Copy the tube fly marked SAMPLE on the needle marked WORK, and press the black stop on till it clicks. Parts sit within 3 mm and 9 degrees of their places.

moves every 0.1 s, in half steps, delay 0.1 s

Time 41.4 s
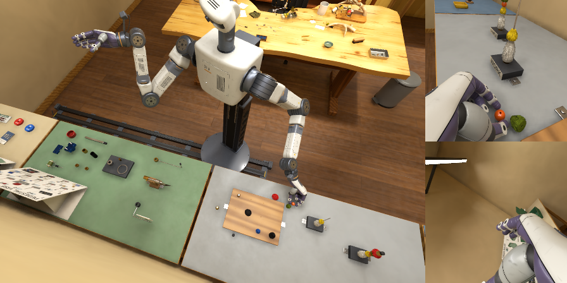C561 R358643447440490420420498560096t515488623i521606624m504606625r487607622l472604602e403730451 L601798316473573437408500540009t516472624i515438625m506457574r490460566l478461559e610738432

Lt499499500i500501500
Lt499495499i501505499m500500499r500500499
Lt499491497i501509497m500500497r500500497l501499498
Lt499489497i501510497
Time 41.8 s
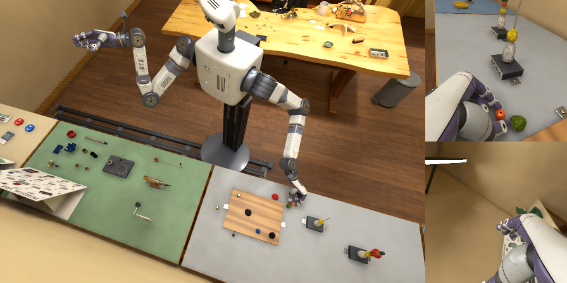C561 R358643447440490420420498560096t515488623i521606624m504606625r487607622l472604602e403730451 L601798316473573437408500540007t517471625i516440626m506457574r490460566l478461559e610738432

Lt499488497i501510497m500500497r500500497l501499497
Lm500500497r500500497
Lm500500497l500500498
Lm500500497r500500497l500500498
hold
Lm500500497r500500497l500499498
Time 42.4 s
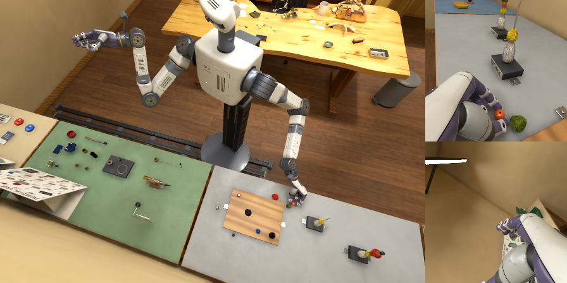C561 R358643447440490420420498560096t515488623i521606624m504606625r487607622l472604602e403730451 L601798316473573437408500540005t516469625i516441625m506456568r490460560l479460555e610738432

L500492500
L500476498500498500500m500500497r500499497l500499498
L504446493500494500500t500491497i501509497m500500497l500499498
L509418488500488500500t501495498i501506498m500499498e525472490
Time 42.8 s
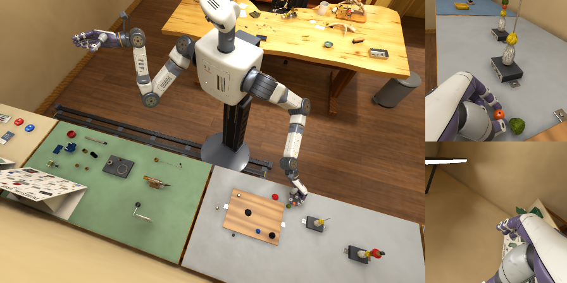C561 R359643447440490420420498560096t515488623i521606624m504606625r487607622l472604602e403730451 L601795316474573437408500539005t515469624i516441626m507456565r490459557l478459553e611737433

L516402477500480500500t501496499i501505499m500499500r499499501l501500500e527474476
L525396465500472500500t502495499m500500502r499499502l501501502e519486459
L531398459500466500500t501493499i501506498e510498445
L535396453500462500500t501492498i501508497l500500501e505502431
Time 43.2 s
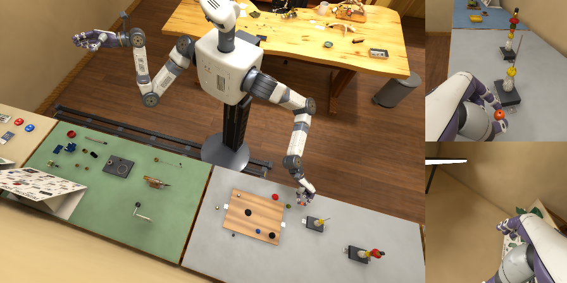C561 R359643447440489420420498560096t515488623i521606624m504606625r487607622l472604602e403730451 L606775311484573434403500525006t516470624i516440626m507456565r490458558l479459553e615733428

L535396451500462500500t500491498i501509497m500500499r500500499l500500499e502502420
L536396449500462500500t501490497i501509497m500499498r500499498e501496409
L539410446500464500500t501489497i501510497l500499498e498492404
L545436439500464500500m500499498r500499498e494488403
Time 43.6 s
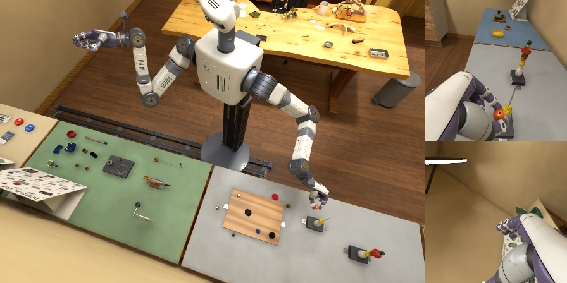C561 R359643447440490420420498560096t515488623i521606624m504606625r487607622l472604602e402730451 L613755301501573432400500499006t516469624i516441625m507455564r490458557l478459552e616733413

L544464441500470500500t501491498i501509497e490488417
L537492454500480500500t501495499i501506498e492490442
L523504473500490498500t501496499i501505499m500501502r500501502l501501501
Lm500501503r500501503l501501502
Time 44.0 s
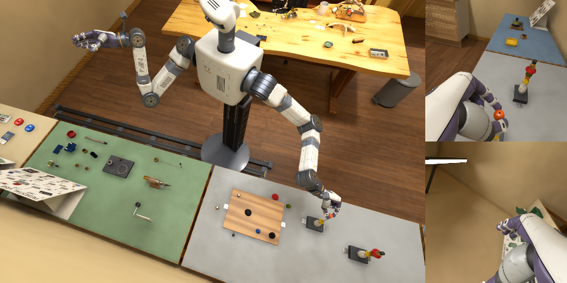C561 R359643447440490420420498560096t515488623i521606624m504606625r487607622l472604602e403730451 L622749291513573433402500481007t516470625i516441625m507455563r490457556l478458551e615730397

L502500499m500501503
Lm500500503l500501502
L500502500
hold
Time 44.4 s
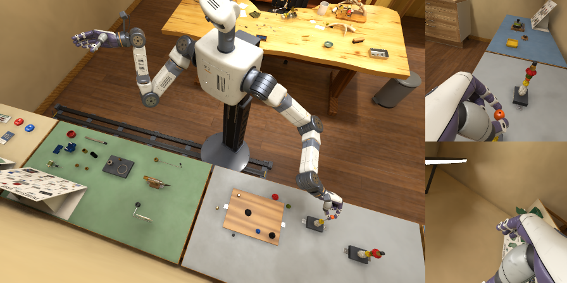C561 R359643447440490420420498560096t515488623i521606624m504606625r487607622l472604602e402730451 L623749291514573433402500481006t516470624i516441626m507456567r490458559l478459554e615730395

hold
L500504500
L499510498
L499514498
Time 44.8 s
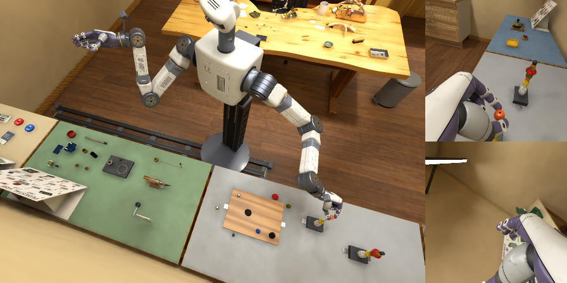C561 R359643447440490420420498560096t515488623i521606624m504606625r487607622l472604602e402730451 L623750290514573433402500481007t516470624i516441626m507456568r490458559l478460554e615730395

L500512498
L500508500
hold
hold
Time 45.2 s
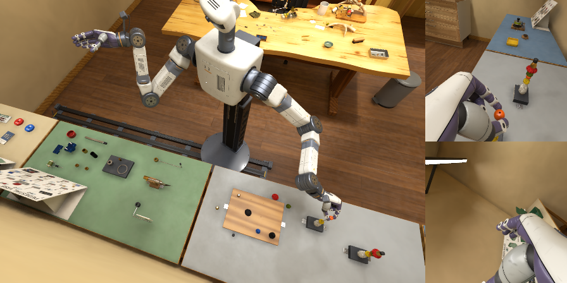C561 R359643447440490420420498560096t515488623i521606624m504606625r487607622l472604602e402730451 L623752290514573433402501481006t516470624i516440626m507456568r490458559l478460554e614731396

hold
hold
L500514500
L500532500
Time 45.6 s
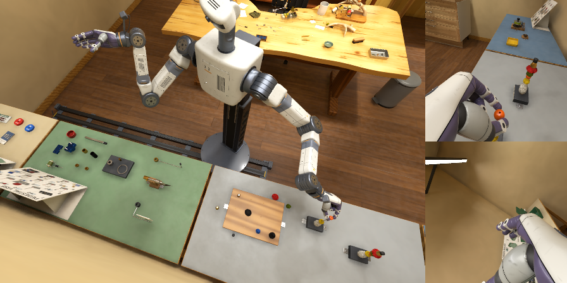C561 R359643447440490420420498560096t515488623i521606624m504606625r487607622l472604602e402730451 L623752290514573433402501481006t516469624i516440626m507456568r490458559l478460554e614731396

L498556500e492512506
L498568500e490514508
L500568500r500500501e488516507
L500560500t501494499i501507498e488516505
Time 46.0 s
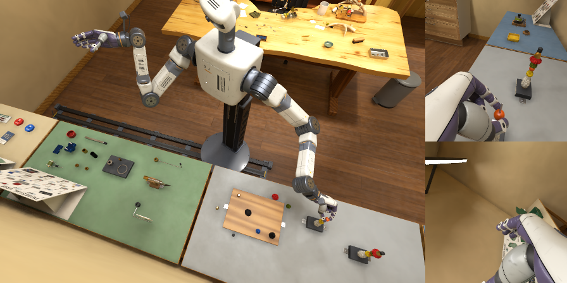C561 R359643447440490420420498560096t515488623i521606624m504606625r487607622l472604602e402730451 L623763290514573433402501481006t516469624i516440626m507456568r490458559l478460554e613733397

L498540500t501493498i501508497m500500499r500500499l501499499e491510502
L498526500t500496499i500505498r500500499e496506501
L500512500t500499500i500502500l500500499
Lt500502500i500499500m500500501r500500501l500501501
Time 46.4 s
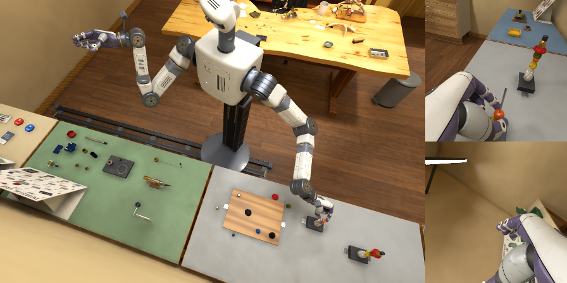C561 R359643447440489420420498560096t515488623i521606624m504606625r487607622l472604602e403730451 L623771290514573433402501481006t517469624i516440626m507456567r490458559l479459553e611735397

Lt500504500i500497500m500500501
Lt500505500i500495500l500500501
Lt499507500i499490499m500500502r500500502l500500502
Lt499503500i499493500l501501503
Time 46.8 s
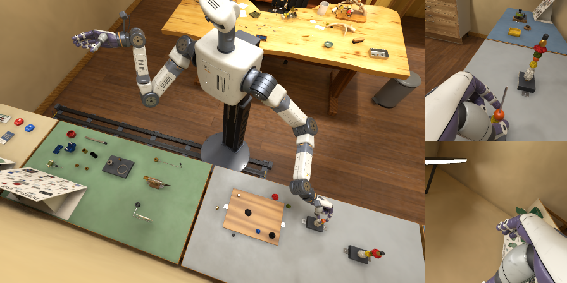C561 R359643447440490420420498560096t515488623i521606624m504606625r487607622l472604602e402730451 L623771290514573433402501481013t516473624i516436626m507456568r490458560l478460554e611736397

Li499496500m500500502r500500502
Lm499500502r500500502l501501503
Li500501500m499500502r500500502l500500502
Lm500500502r500500502
Lm500500502l500500501
Lm500500502r500501501
Lm500500502r500501501
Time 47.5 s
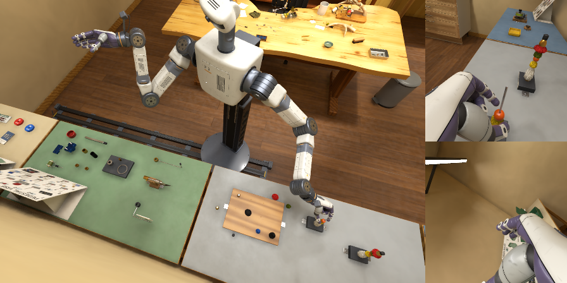C561 R359643447440490420420498560096t515488623i521606624m504606625r487607622l472604602e402730451 L623771290514573433402501481017t516476624i515430626m506456572r490459565l479461559e611736397

L500490500t499502500i500499500
L500474500500504500500r500501501
L500446502500510500500m500500501
L499420506502516499500e531468516
L497418512503524497500e537462526
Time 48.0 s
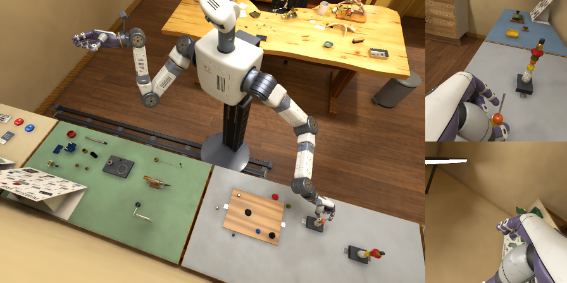C561 R359643447440490420420498560096t515488623i521606624m504606625r487607622l472604602e402730451 L622764290511573433401501485020t515477624i515429626m506456574r490460566l479461559e614732399

L493440519503534497500e535466542
L492474523505538497500e529476555
L493494519505540495500e523478554
L494506515503540495500e522478551
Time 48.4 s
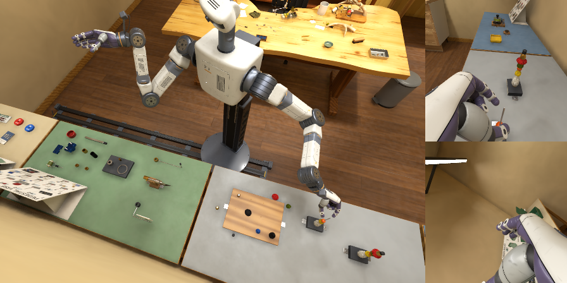C561 R359643447440489420420498560096t515488623i521606624m504606625r487607622l472604602e403730451 L621754294497575434400503508020t515477624i515429626m506456574r490460566l479461559e620727408

L494512517503542497500
L493518519505540497500e512484549
L493522521505540497500e500502548
L492528523505540495500e490514545
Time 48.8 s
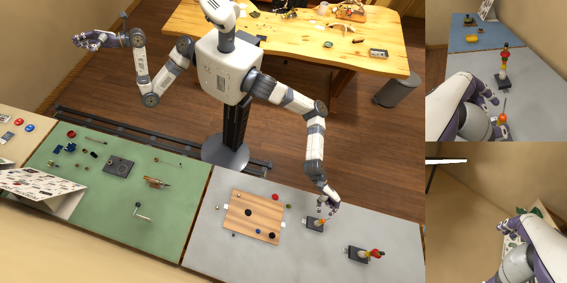C561 R359643447440490420420498560096t515488623i521606624m504606625r487607622l472604602e403730451 L619756297483577439406505532020t515477624i515429626m506456574r490460566l479461559e623723416

L490532522503540495500e489516543
L490532522503540497500e492508537
L490534522505540497500e498500531
L490534524505542495500e504492524
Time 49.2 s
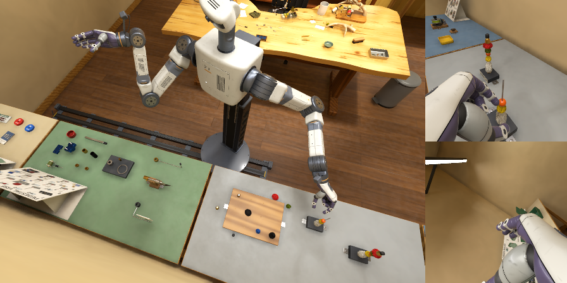C561 R359643447440490420420498560096t515488623i521606624m504606625r487607622l472604602e403730451 L616762302470580448418506557020t515477624i515429626m506456574r490460566l479461559e621726424

L488534522505542495500e508484517
L488534522505542495500e512476509
L488534522505540497500e516472502
L488534522505540497500e514476502
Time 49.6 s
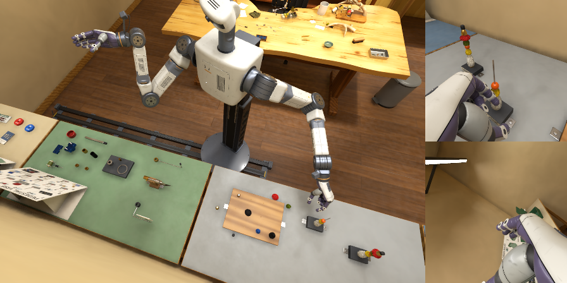C561 R359643447440490420420498560096t515488623i521606624m504606625r487607622l472604602e403730451 L613769307459583461438506579020t515477624i515429626m506456574r490460566l479461559e622723427

L488534522503540495500e505492495
L489532520503540495500e493512494
L485534519505540495500e484530492
L481532516505542497500e486528482
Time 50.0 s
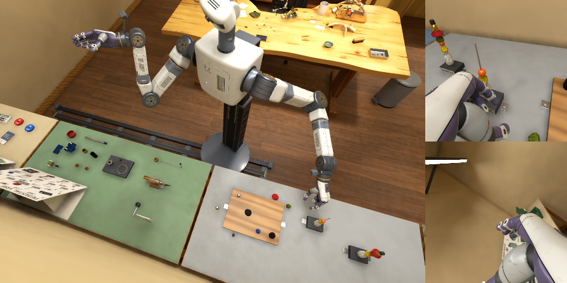C561 R359643447440490420420498560096t515488623i521606624m504606625r487607622l472604602e403730451 L611776312453585476462505592020t515477624i515429626m506456574r490460566l479461559e623721427

L479534511505542497500
L476534504503540495500
L471536499503538495500
L472532497503532497500
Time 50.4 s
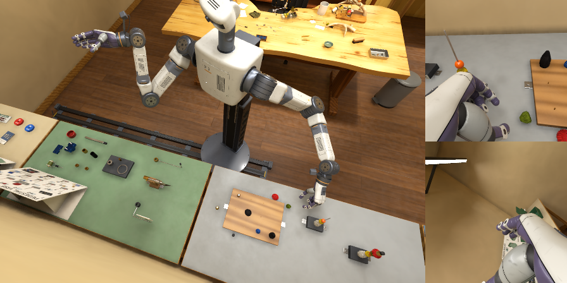C561 R359643447440490420420498560096t515488623i521606624m504606625r487607622l472604602e402730451 L607783314450587492489503599020t515477624i515429626m506456574r490460566l479461559e621726422

L477522494503522497500
L485514496502514499500
hold
hold
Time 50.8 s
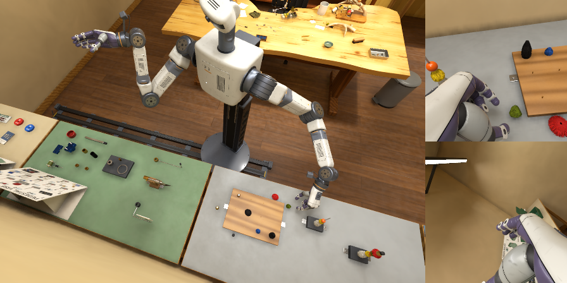C561 R359643447440490420420498560096t515488623i521606624m504606625r487607622l472604602e402730451 L602788314452588503507501600020t515477624i515429626m506456574r490460566l479461559e620728416

hold
L489504495
L476510490
L464520487
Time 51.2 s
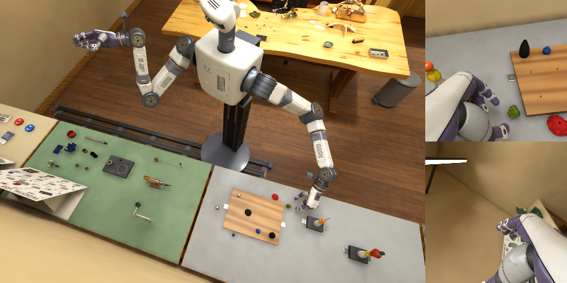C561 R359643447440489420420498560096t515488623i521606624m504606625r487607622l472604602e402730451 L600789313452587503507500600020t515477624i515429626m506456574r490460566l479461559e619729414

L462526488
L471532493
L484534498
L494530500
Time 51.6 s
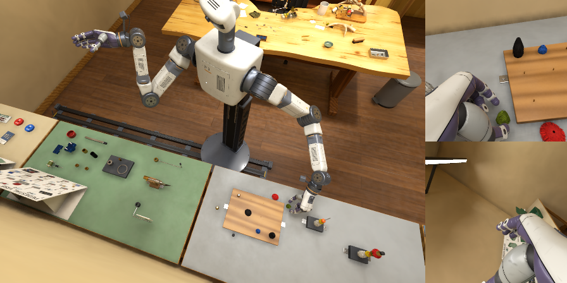C561 R358643447440490420420498560096t515488623i521606624m504606625r487607622l472604602e402730451 L594794311452588503507500600020t515477624i515429626m506456574r490460566l479461559e618731413

L498520500
L500510500
hold
L500502500500500498500
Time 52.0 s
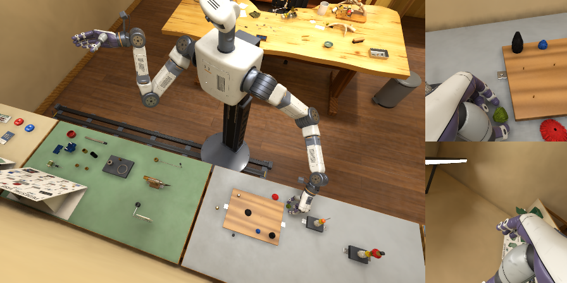C561 R359643447440490420420498560096t515488623i521606624m504606625r487607622l472604602e402730451 L594798311452587503507501600020t515477624i515429626m506456574r490460566l479461559e616733412

L500502500t500495500i500507499
hold
Lt500495500i500507500
Lt499495500i500504500
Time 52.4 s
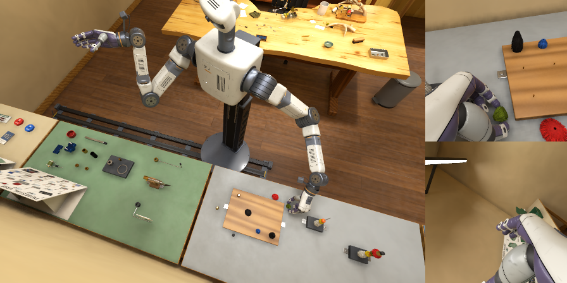C561 R359643447440489420420498560096t515488623i521606624m504606625r487607622l472604602e402730451 L594798312452588504507500600014t516474625i515435625m506456574r490460566l479461559e616733412

Lt499495500i500504500
Lt499495500i501506500
Lt499497499i500503499
Lt500492498i501507498m500500498r500500499l500500499
